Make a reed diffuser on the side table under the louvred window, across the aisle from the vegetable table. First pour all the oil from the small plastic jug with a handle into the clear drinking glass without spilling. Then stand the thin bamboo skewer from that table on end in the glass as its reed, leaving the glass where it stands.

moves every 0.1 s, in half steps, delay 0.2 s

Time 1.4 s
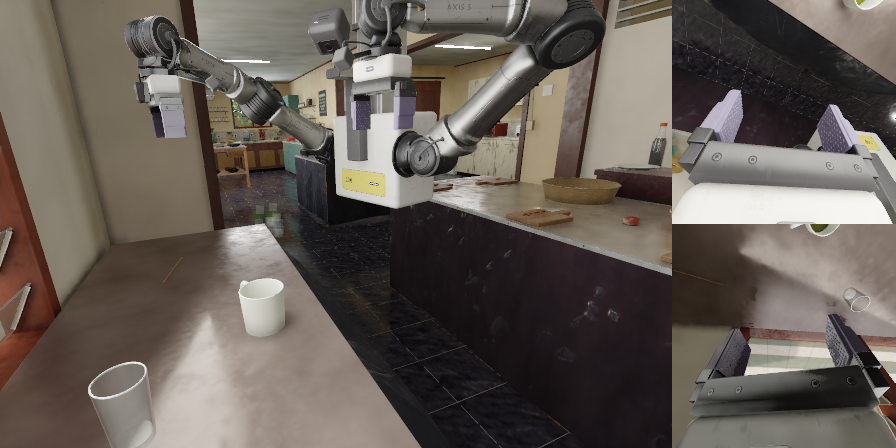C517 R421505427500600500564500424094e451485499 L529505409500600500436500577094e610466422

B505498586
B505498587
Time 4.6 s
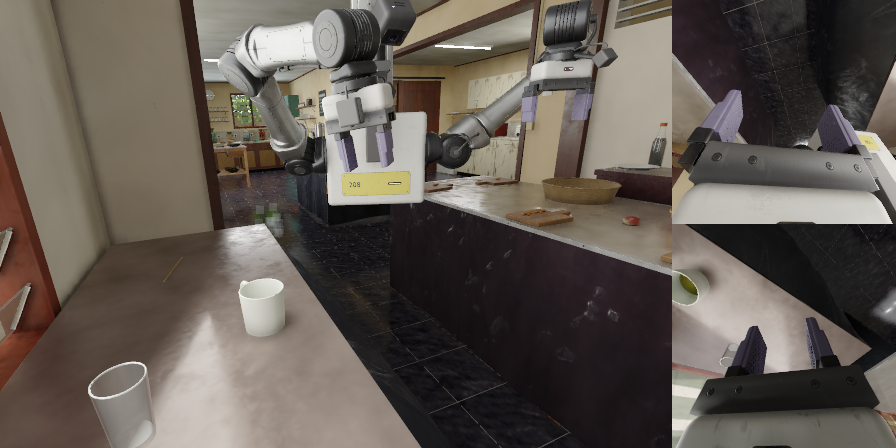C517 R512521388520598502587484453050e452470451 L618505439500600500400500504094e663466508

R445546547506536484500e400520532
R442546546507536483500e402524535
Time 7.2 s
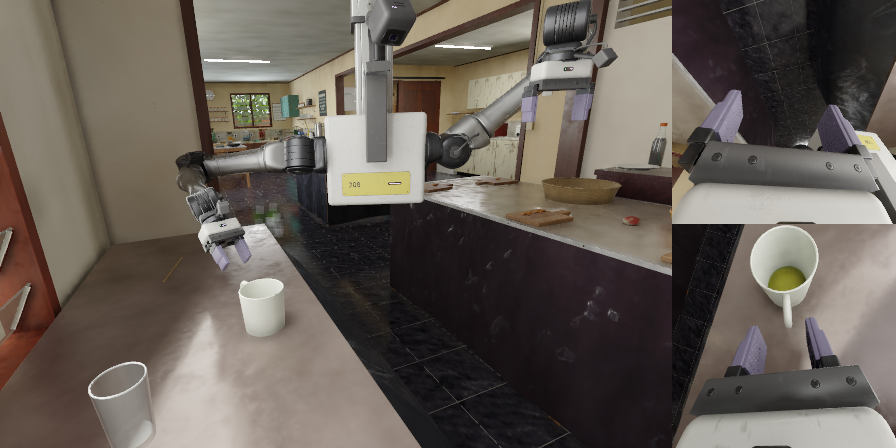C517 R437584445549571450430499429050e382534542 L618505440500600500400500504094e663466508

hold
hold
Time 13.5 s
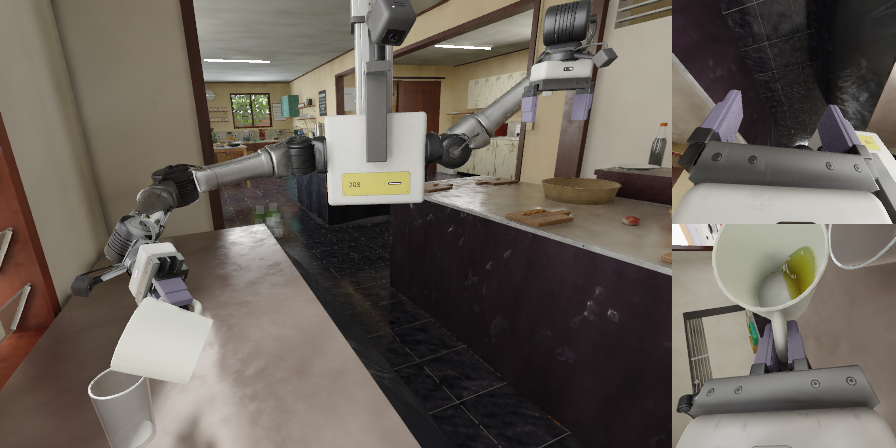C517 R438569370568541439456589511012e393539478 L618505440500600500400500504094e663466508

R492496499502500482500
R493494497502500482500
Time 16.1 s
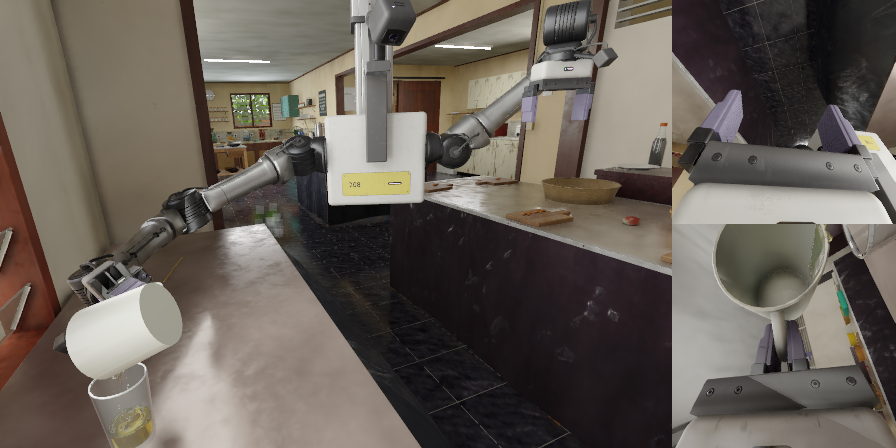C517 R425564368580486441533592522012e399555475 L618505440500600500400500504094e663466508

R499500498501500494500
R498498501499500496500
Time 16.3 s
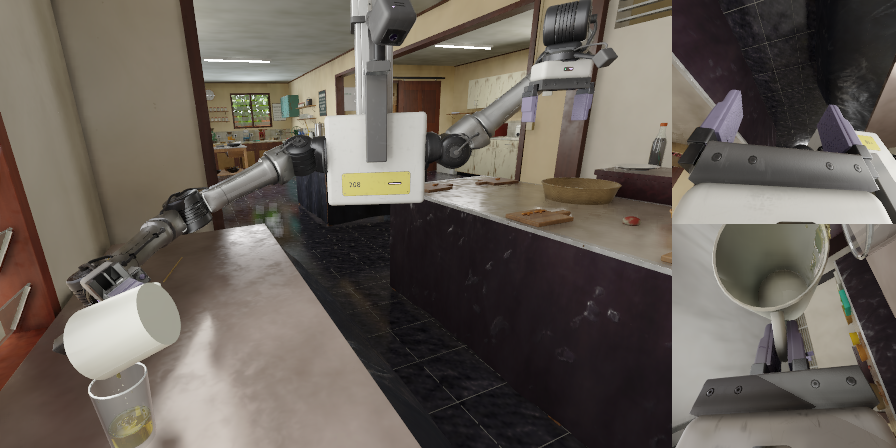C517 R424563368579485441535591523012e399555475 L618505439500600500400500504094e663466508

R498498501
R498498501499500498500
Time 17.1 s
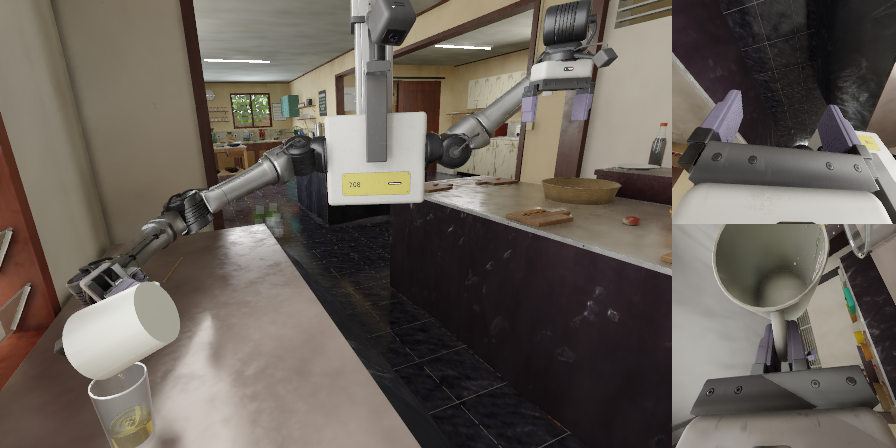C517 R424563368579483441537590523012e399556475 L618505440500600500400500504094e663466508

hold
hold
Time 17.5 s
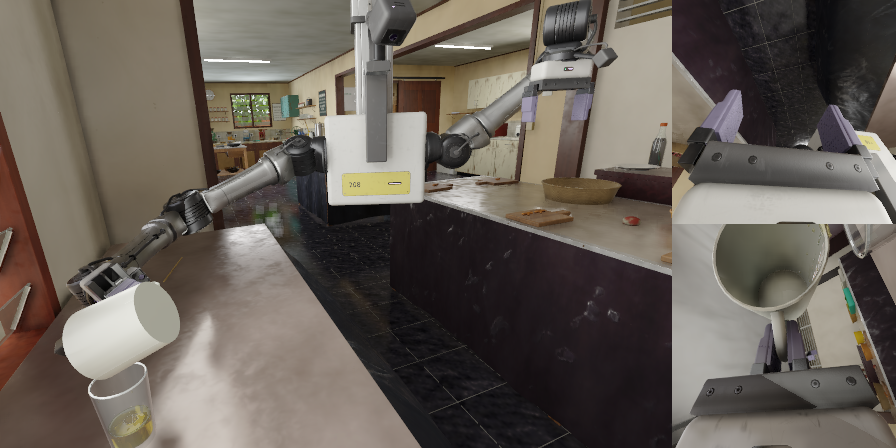C517 R424563368579483441537590523012e399556475 L618505440500600500400500504094e663466508

hold
hold
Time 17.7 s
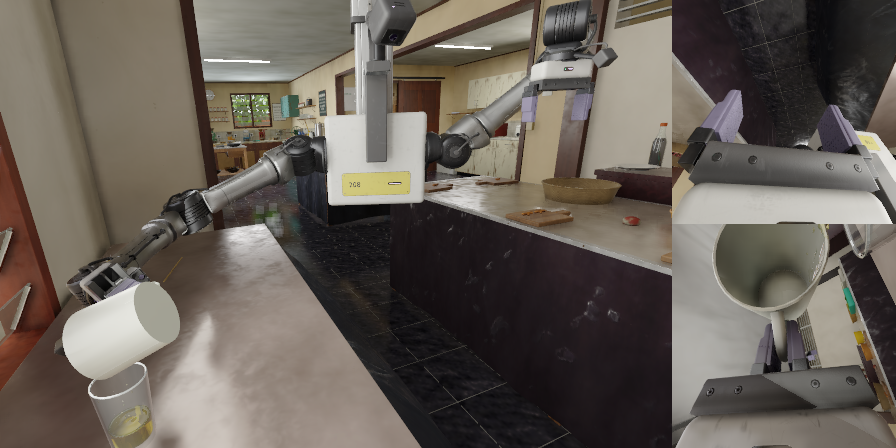C517 R424563368579483441537590523012e399556475 L618505439500600500400500504094e663466508

R503500498498500504500
R507502500498500511500e494486499
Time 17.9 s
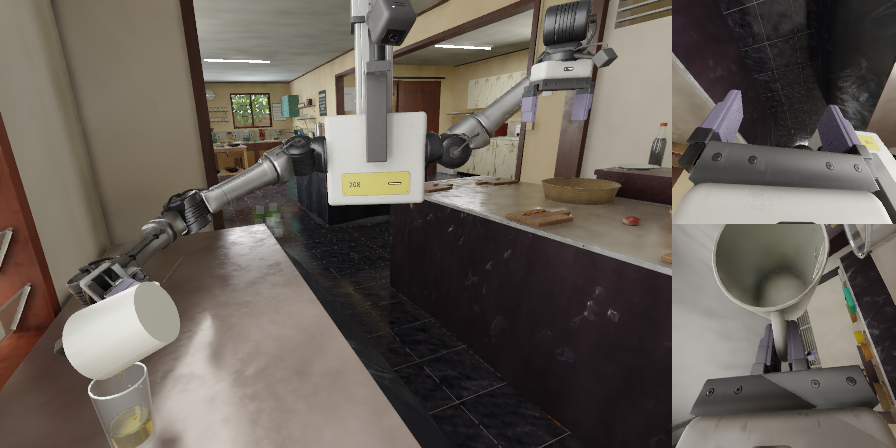C517 R424563368579483441537590523012e399556475 L618505440500600500400500504094e663466508

R514502502498500521500
R517504503496500530500
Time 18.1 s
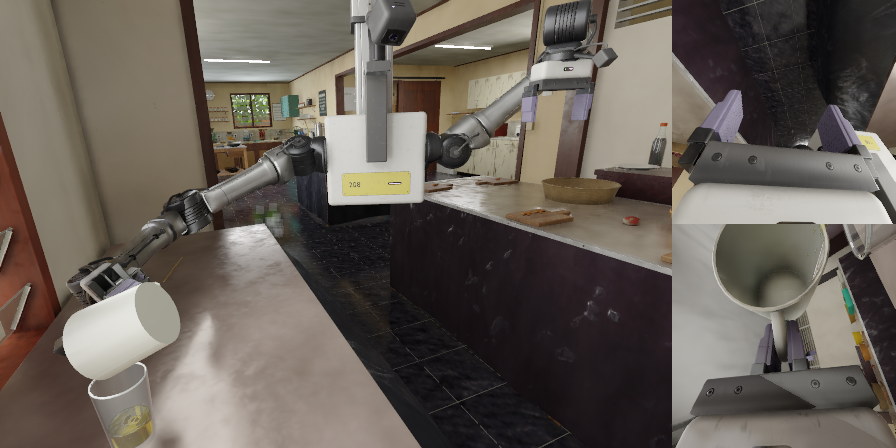C517 R425564368579485441534592522012e399555475 L618505440500600500400500504094e663466508

R524508503494500536500
R527510503493500539500
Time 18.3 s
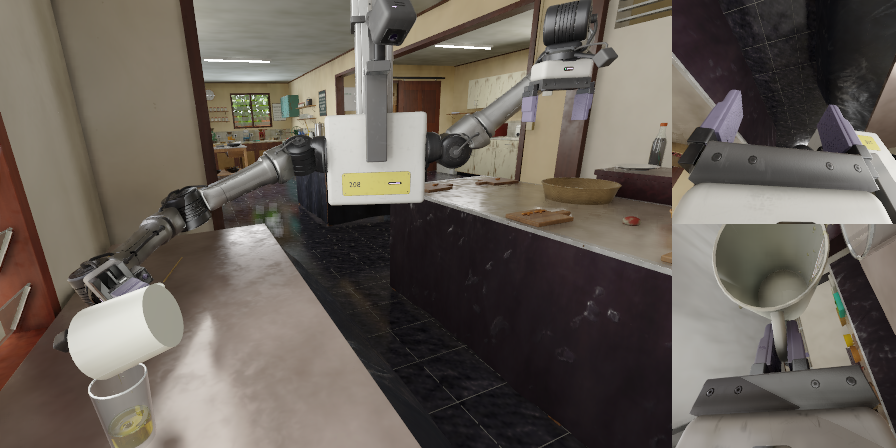C517 R427564368581495441521596521012e398552476 L618505440500600500400500504094e663466508

R527510503494500541500
R525510504494500541500
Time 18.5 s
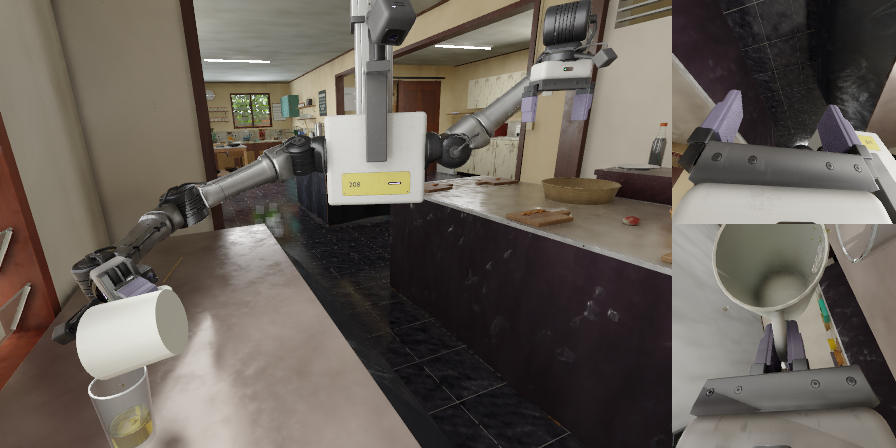C517 R429565369581503441511598519012e396550476 L618505439500600500400500504094e663466508

R524510503494500541500
R522510504494500541500
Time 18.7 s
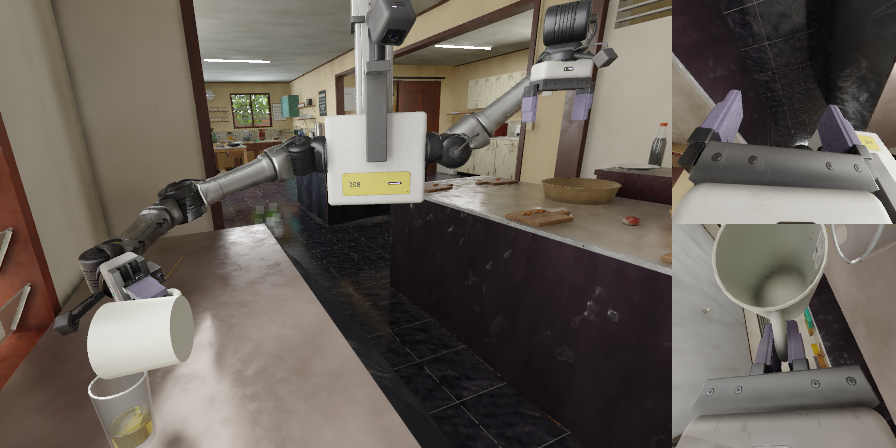C517 R432566369580514441496598517012e395547477 L618505440500600500400500504094e663466508

R521510502493498539500
R520508503493498539500
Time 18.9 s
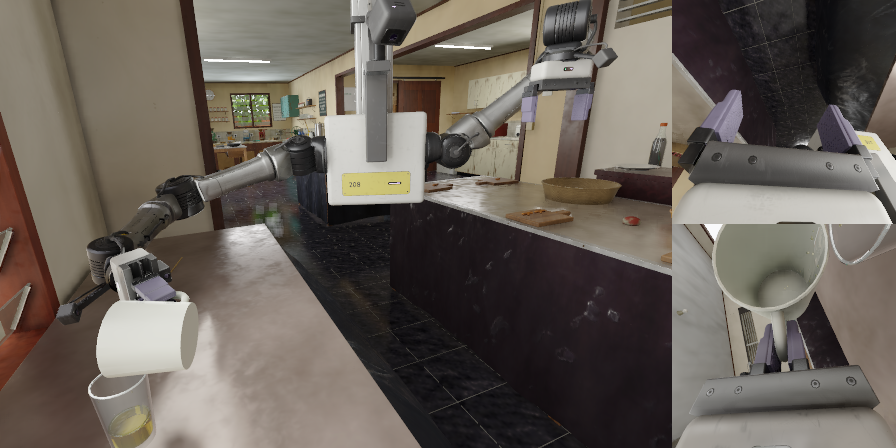C517 R435568370576526441478596515012e394545478 L618505439500600500400500504094e663466508

R520508503493500539500
R518508502493500542500
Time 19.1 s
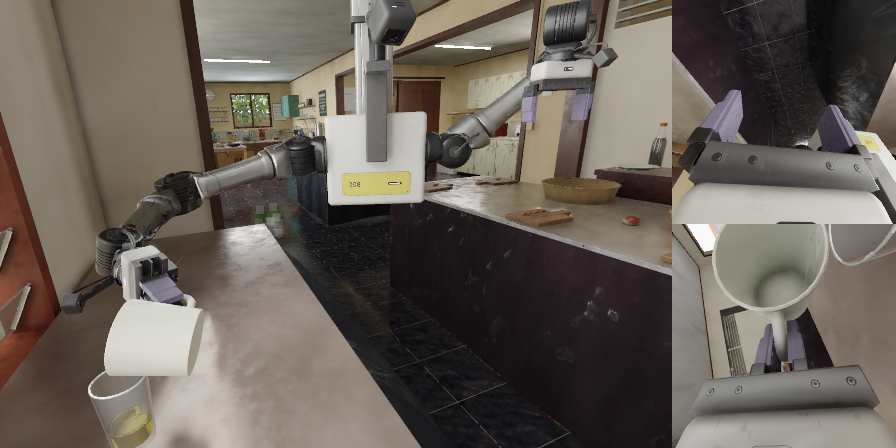C517 R437569370572536440465593513012e393542478 L618505439500600500400500504094e663466508

R520510503494500541500
R522508504494500541500
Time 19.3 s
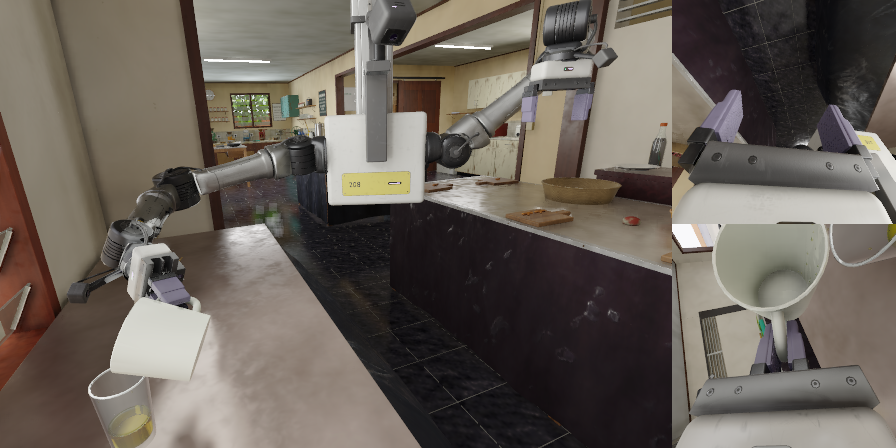C517 R438570370567542439455588511012e393538477 L618505440500600500400500504094e663466508

R523506505493500539500
R526506506492498540500
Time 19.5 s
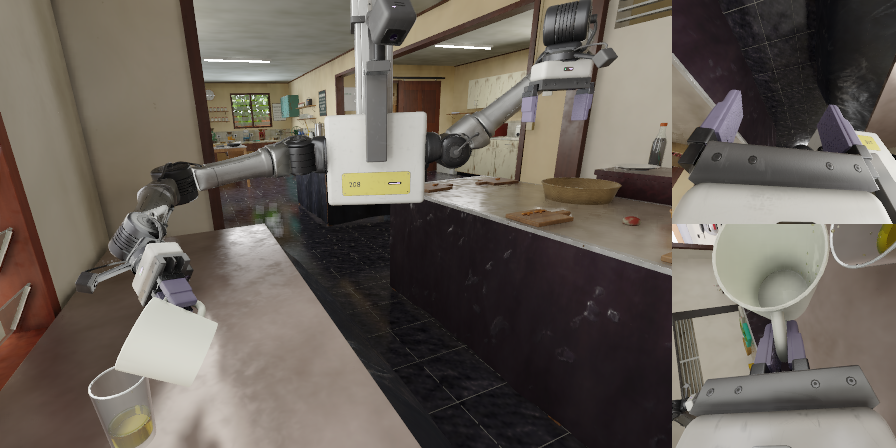C517 R441570370561551439442581510012e392534477 L618505439500600500400500504094e663466508

R528508512492498540500
R531508520492496540500e504450492 Le499500498
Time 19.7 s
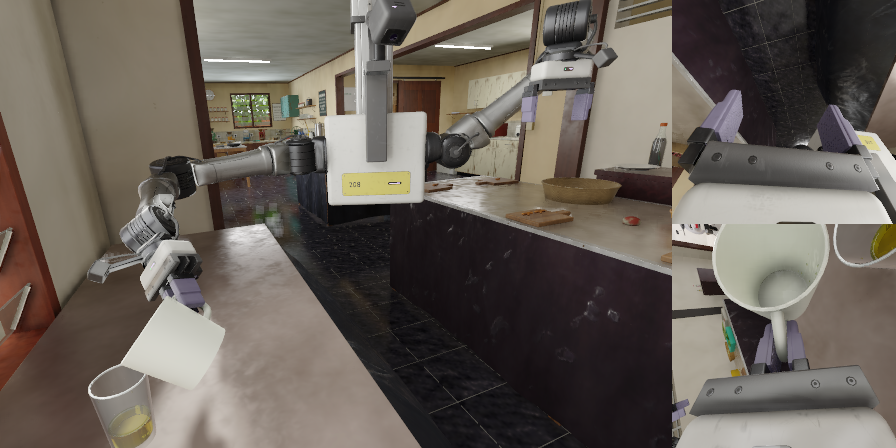C517 R443571371553557437431572507012e393530476 L618505440500600500400500504094e663466508

R526510533489492537500
R521512547487488536500
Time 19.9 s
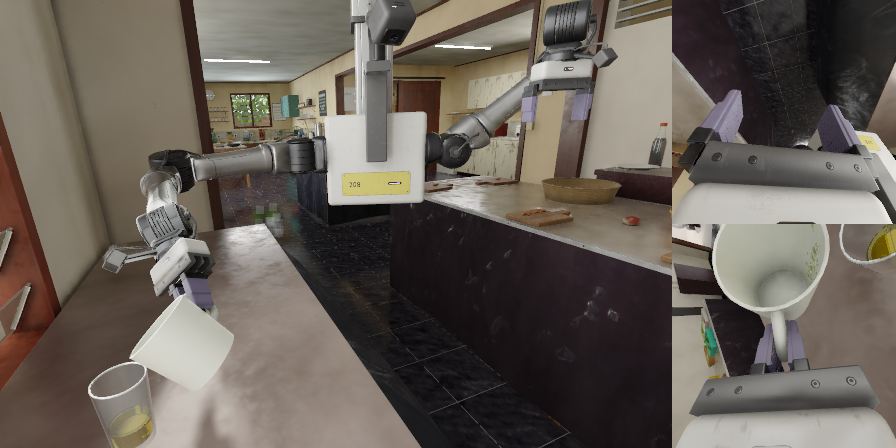C517 R446572373545562436421562505012e393525475 L618505439500600500400500504094e663466508

R512516562485484535500
R506518574486478532500
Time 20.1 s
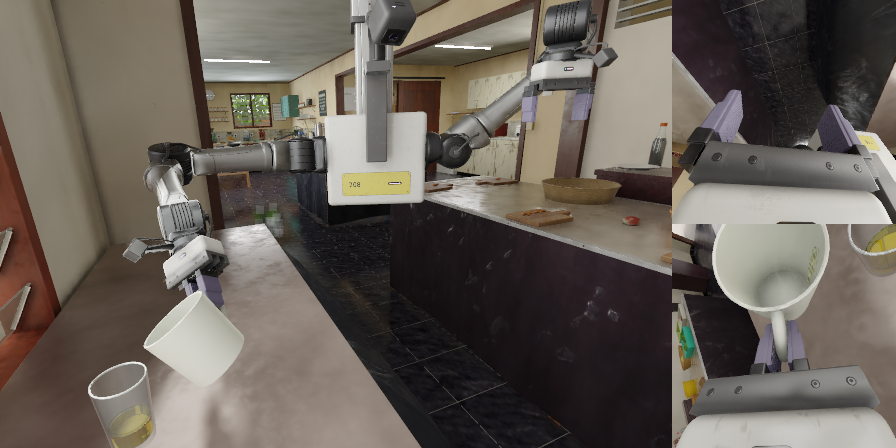C517 R449574379538565435412548497012e392522477 L618505439500600500400500504094e663466508

R500520583486474529500
R498518587485472528500
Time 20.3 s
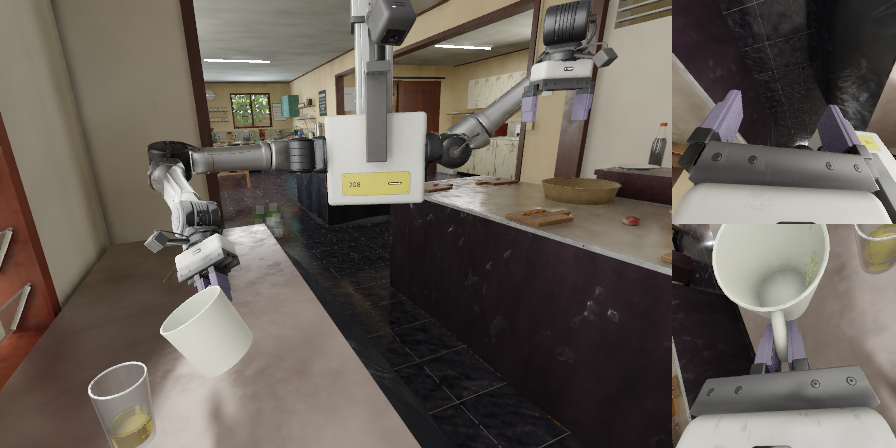C517 R450575385536566434409540490012e390523481 L618505439500600500400500504094e663466508

R495518589487472526500e473504566 Le500500500
R494520592489470525500e477504568
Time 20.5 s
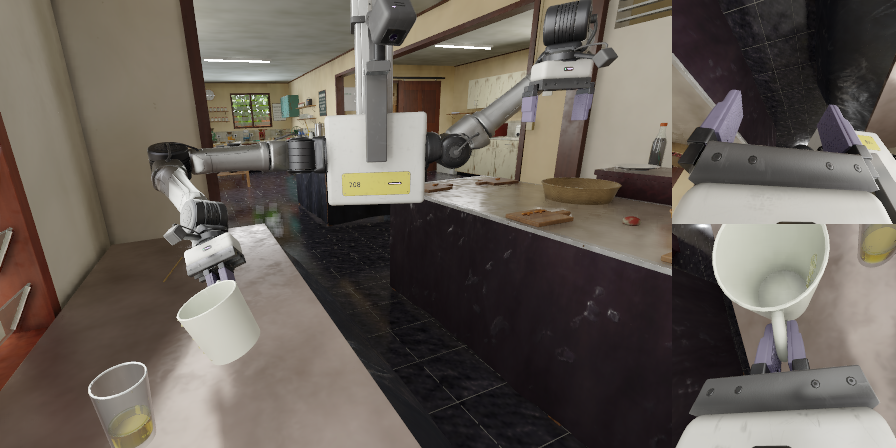C517 R449577394536566435407530479012e387524488 L618505439500600500400500504094e663466508

R493520593490468524500e476508576
R491522595492468523500e478512577
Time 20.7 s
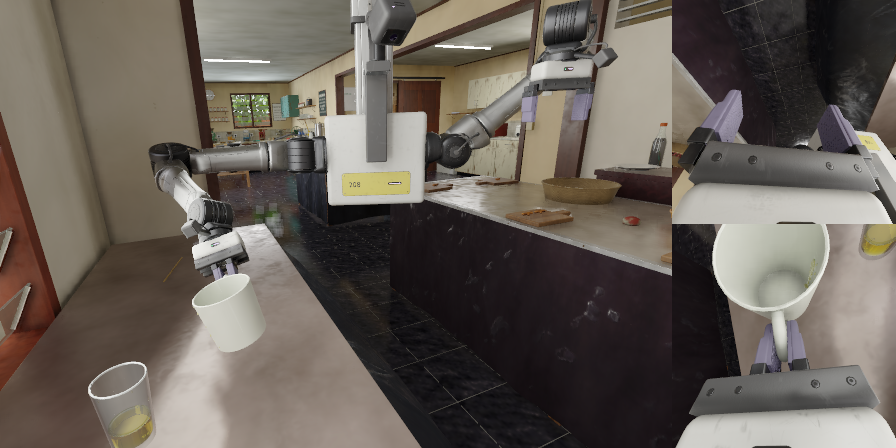C517 R449579403537567436407520469012e384524495 L618505439500600500400500504094e663466508

R491522597492466520500e481512584
R491526597494464519500e485512586
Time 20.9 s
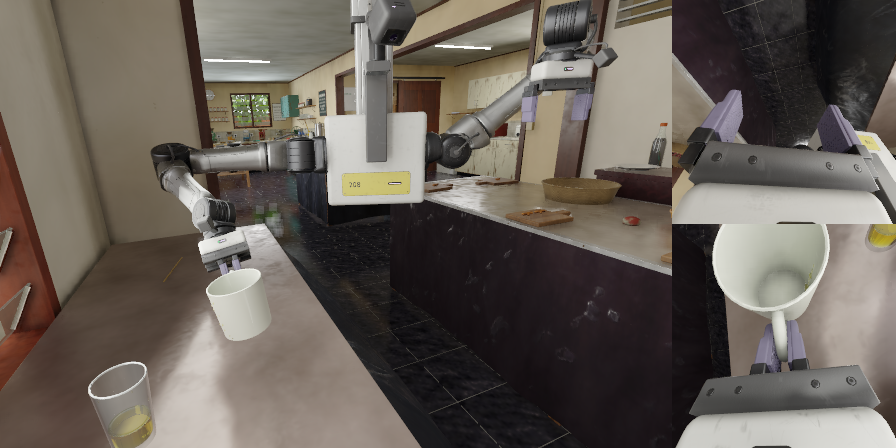C517 R448582416539569438411510455012e382525503 L618505440500600500400500504094e663466508

R488540594495464513500
R486556581499466508500
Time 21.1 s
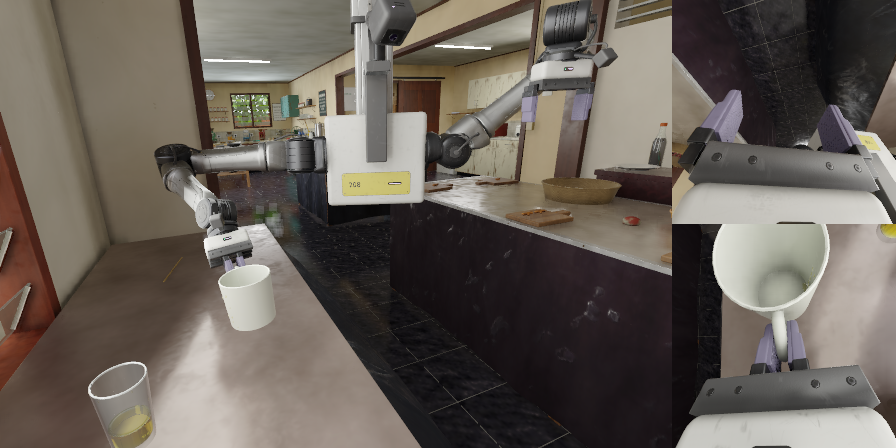C517 R447584423541570441416504446012e380527512 L618505439500600500400500504094e663466508

R488560555500474503500
R492554527498484501500
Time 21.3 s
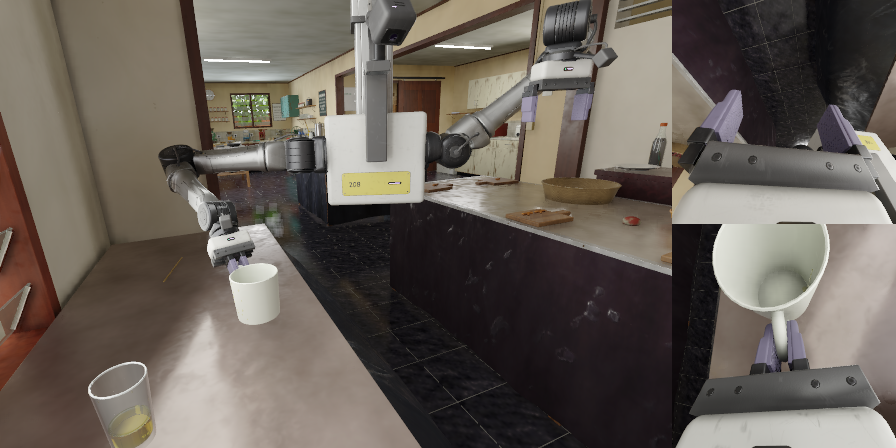C517 R446589432546570446423501436012e380528519 L618505440500600500400500504094e663466508

R497540510
R500526503
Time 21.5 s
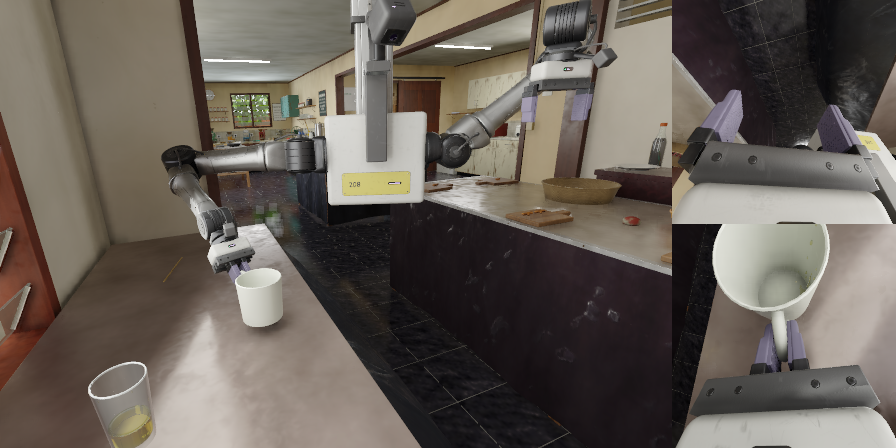C517 R445595436549570449427501431012e380529520 L618505440500600500400500504094e663466508

R500516500
R500510500
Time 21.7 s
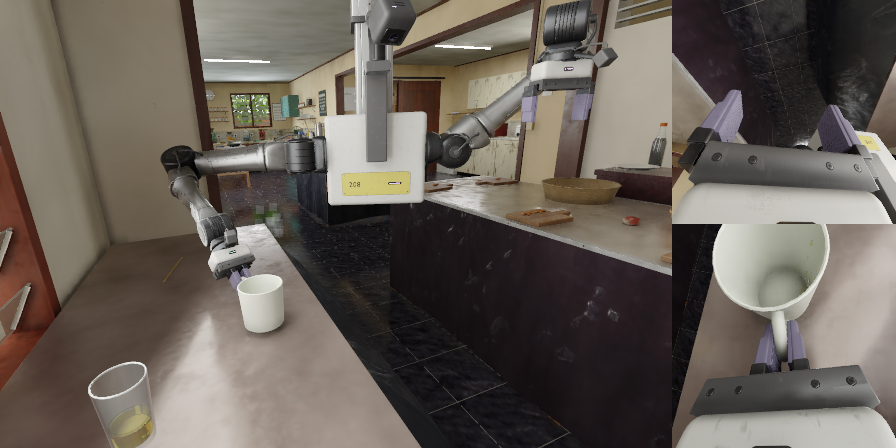C517 R445598436549570449428500431012e380529519 L618505439500600500400500504094e663466508

R500506500
hold
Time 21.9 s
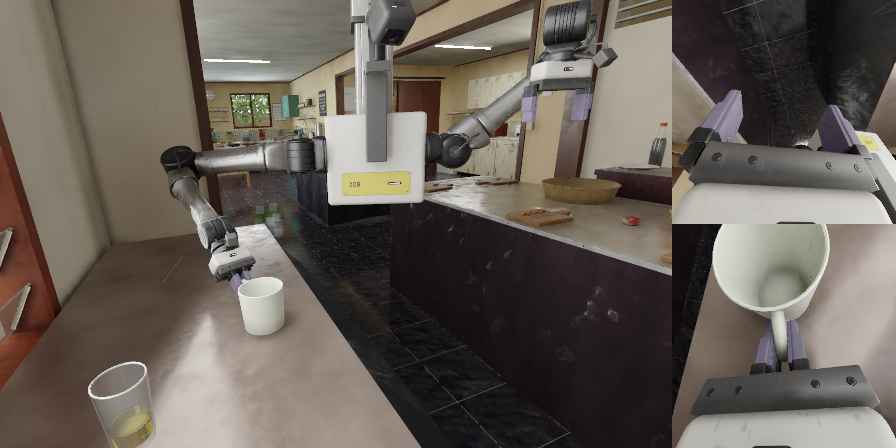C517 R445599436549570449428500431012e380529519 L618505440500600500400500504094e663466508

hold
hold
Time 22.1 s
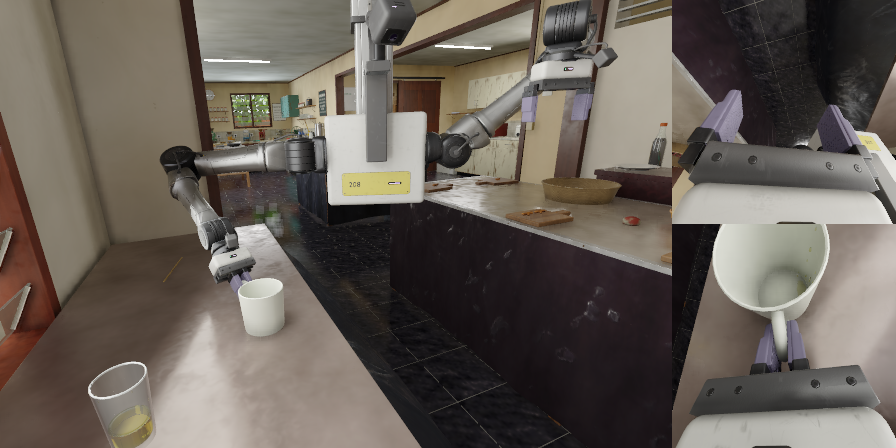C517 R445600436549571449428500431012e380529518 L618505439500600500400500504094e663466508

hold
hold
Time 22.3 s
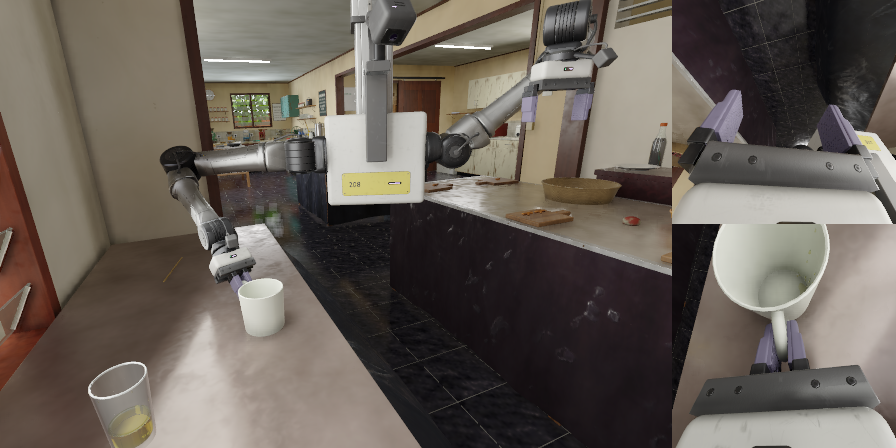C517 R445600436549571449428500431012e380529518 L618505440500600500400500504094e663466508

hold
hold
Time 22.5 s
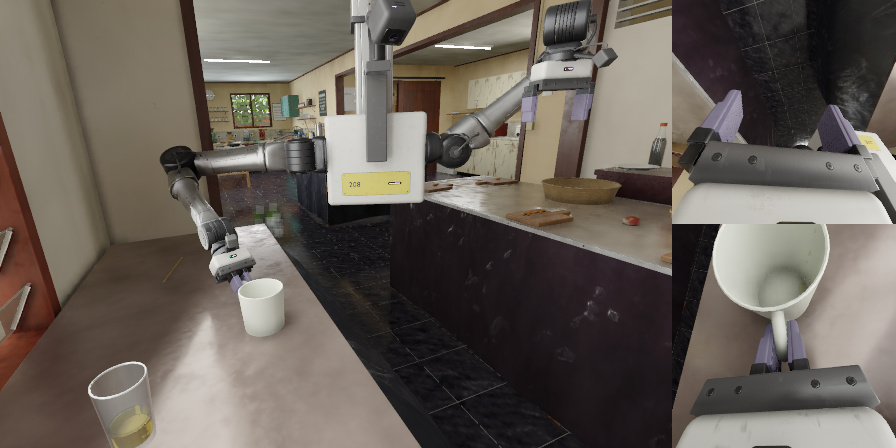C517 R445600436549571449428500431012e380529518 L618505439500600500400500504094e663466508

R500500500500500500525
hold
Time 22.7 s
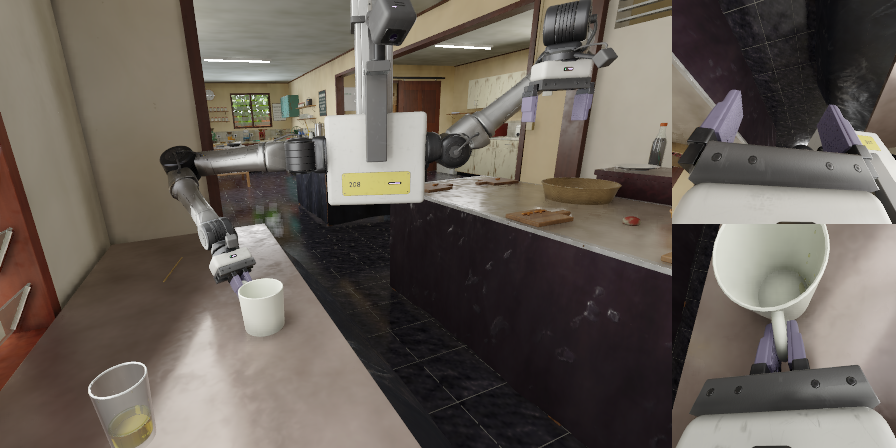C517 R445600436549571449428500431012e380529518 L618505439500600500400500504094e663466508

hold
hold
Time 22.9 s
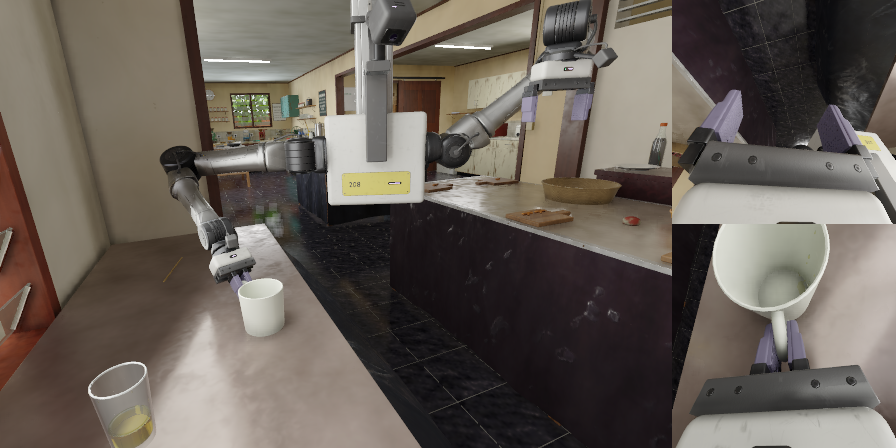C517 R445600436549571449428500431019e380529518 L618505439500600500400500504094e663466508

R500500500
hold
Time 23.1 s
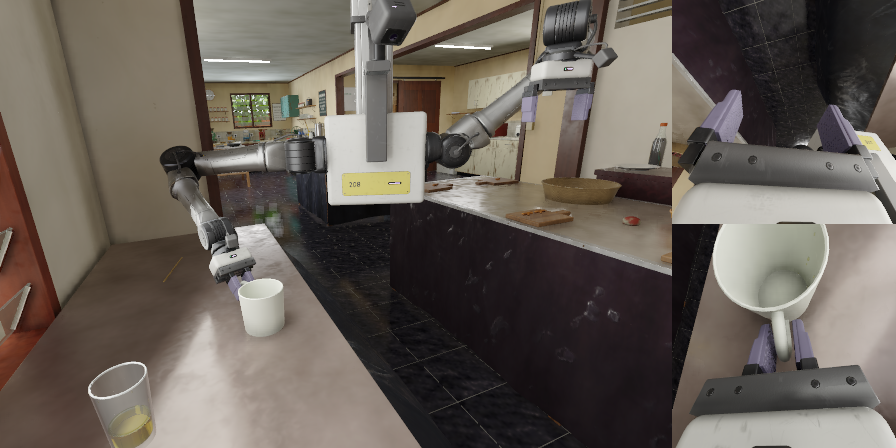C517 R445599436549571449428500431032e380529518 L618505439500600500400500504094e663466508

hold
hold
